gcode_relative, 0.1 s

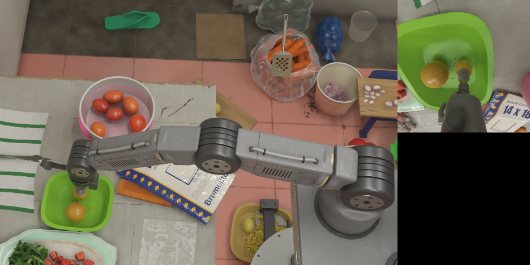R 720 -81 812, 14 0 -99, 0 -100 0, 0. Base. Camera 494 601 2426, -4 -47 -88, -100 -1 6

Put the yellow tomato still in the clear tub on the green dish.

G4 P0
